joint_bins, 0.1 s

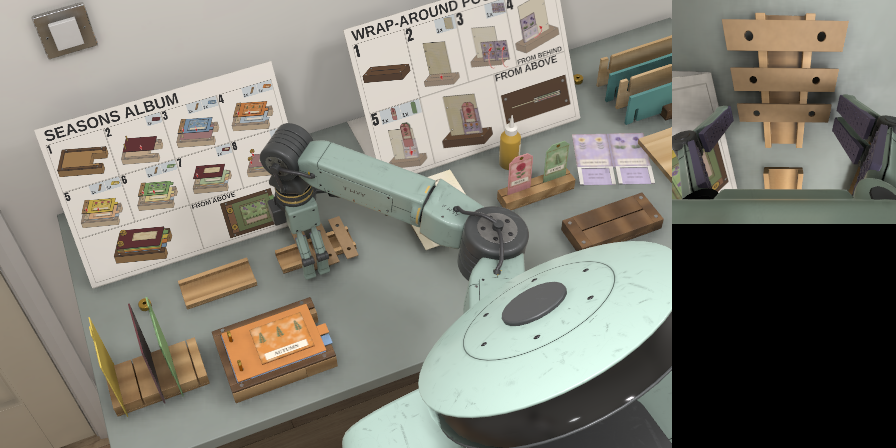R joints 36 88 -83 77 -93 96 133, 833 25 20, 0 0 -100, -100 4 0, 110. Torso joints 616. Base. Camera -224 288 1337, 62 -19 -76, -39 -92 -9

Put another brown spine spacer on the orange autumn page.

128 128 128 128 128 128 128 192 128 128 128 128
